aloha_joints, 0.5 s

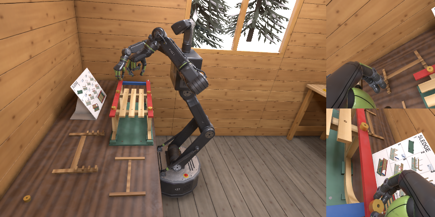R joints 106 57 -115 100 111 -43 -23, 502 -214 219, -1 -1 -100, 57 82 -1, 19, tips 15 30 124, 24 64 125, 6 64 125, -10 41 57, -22 41 52. L joints 156 82 -109 114 92 -100 38, 363 401 480, 1 1 -100, -99 -17 -1, 33, tips 16 -23 124, 24 -71 126, 7 -71 125, -10 -40 66, -21 -39 60. Torso joints 455. Base. Camera 355 1404 831, -13 -87 -48, -99 10 7
[2.717, 1.431, -1.898, 1.981, 1.607, -1.749, 0.665, 0.34, 0.016, -0.023, 0.124, 0.024, -0.071, 0.126, 0.007, -0.071, 0.125, -0.010, -0.040, 0.066, -0.021, -0.039, 0.060, 1.859, 0.996, -2.016, 1.739, 1.934, -0.745, -0.397, 0.19, 0.015, 0.030, 0.124, 0.024, 0.064, 0.125, 0.006, 0.064, 0.125, -0.010, 0.041, 0.057, -0.022, 0.041, 0.052, 0.455, 0.000, 0.000, 0.000]

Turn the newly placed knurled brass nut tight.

[2.718, 1.428, -1.897, 1.976, 1.609, -1.751, 0.663, 0.34, 0.016, -0.023, 0.125, 0.024, -0.071, 0.125, 0.006, -0.071, 0.126, -0.010, -0.041, 0.065, -0.021, -0.039, 0.059, 1.891, 0.993, -2.025, 1.988, 1.156, -0.863, 0.888, 0.04, 0.017, 0.043, 0.121, 0.023, 0.058, 0.123, 0.006, 0.057, 0.123, -0.010, 0.042, 0.056, -0.022, 0.042, 0.051, 0.454, 0.000, 0.000, 0.000]
